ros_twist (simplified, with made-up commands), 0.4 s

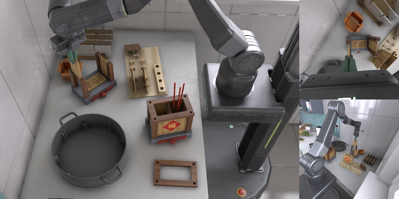R 676 25 1020, 0 0 -100, -72 -70 0, 2. Camera 393 872 1893, 0 -61 -79, -100 -2 1

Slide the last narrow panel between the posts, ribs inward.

twist: {linear: {x: 0.000, y: 0.001, z: -0.052}, angular: {x: 0.00, y: 0.00, z: 0.00}}
gripper: {position: 0.000}
